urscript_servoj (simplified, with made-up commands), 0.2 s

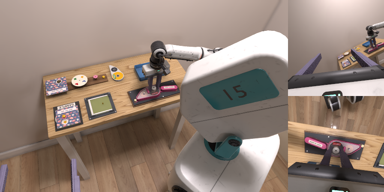R joints 88 44 -78 94 -91 101 -104, 494 -233 850, 0 0 -100, 45 89 0, 32. L joints 10 63 67 120 -68 85 -20, 349 382 1202, 84 -53 -9, -53 -78 -33, 128. Torso joints 229. Base. Camera 89 349 1667, 39 -48 -78, -75 -67 4
right: servoj([1.5432, 0.7694, -1.3590, 1.6324, -1.5814, 1.7656, -1.8098])
right: rq_move(192)
left: servoj([0.1704, 1.0982, 1.1769, 2.0988, -1.1876, 1.4773, -0.3526])
left: rq_move(0)
set_torso([0.229])
set_base([0.000, 0.000, 0.0000])

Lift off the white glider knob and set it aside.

right: servoj([1.5534, 0.7701, -1.3738, 1.6308, -1.5738, 1.7584, -1.3215])
left: servoj([0.1702, 1.0973, 1.1771, 2.0992, -1.1877, 1.4776, -0.3527])
set_base([0.000, 0.000, 0.0003])
